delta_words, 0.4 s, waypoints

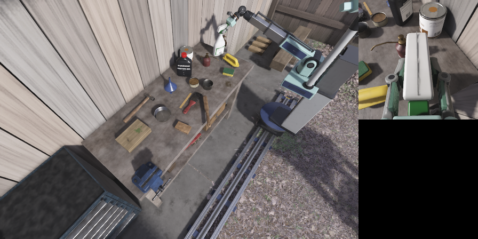R 356 981 1599, -75 54 -39, -46 0 89, 37. Base. Camera 2174, -3 84 54, 100 4 0

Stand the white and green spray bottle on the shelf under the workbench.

R right 4 up 88 tipleft 1 close 10
